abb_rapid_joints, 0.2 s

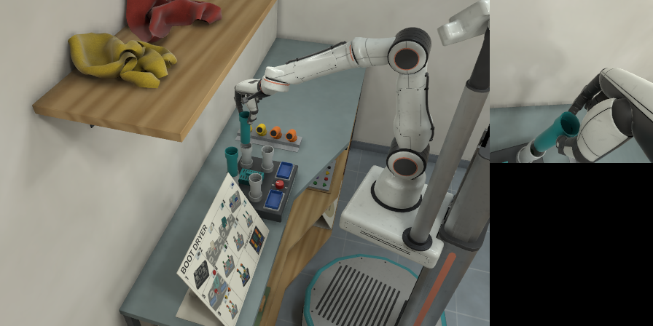R joints -9 6 114 -60 35 64, 666 23 308, 13 -6 -99, 90 -41 14, 26, tips 22 35 176, 22 99 177, 9 64 89, -14 61 79, -31 60 72. Torso joints 584. Base. Camera -90 1134 1283, 42 -61 -67, -83 -55 -2
MoveAbsJ [-9.3,5.9,114.5,-60.4,34.9,63.7], vmax, fine, tool0;
g_MoveTo 25.5;
Set_thumb [21.5,34.6,176.3];
Set_index [21.5,99.1,177.3];
Set_middle [9.3,63.8,88.8];
Set_ring [-14.2,61.1,79.3];
Set_little [-31.0,59.7,72.1];
Set_torso [583.7];
Set_base [0.0,0.0,0.0];

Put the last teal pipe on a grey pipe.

MoveAbsJ [-9.4,6.1,114.9,-61.6,34.4,65.0], vmax, fine, tool0;
g_MoveTo 10.6;
Set_thumb [22.5,52.4,172.3];
Set_index [23.6,82.7,173.4];
Set_middle [9.3,64.0,89.6];
Set_ring [-14.4,61.5,79.0];
Set_little [-30.4,59.6,72.1];
Set_base [0.1,0.0,0.0];
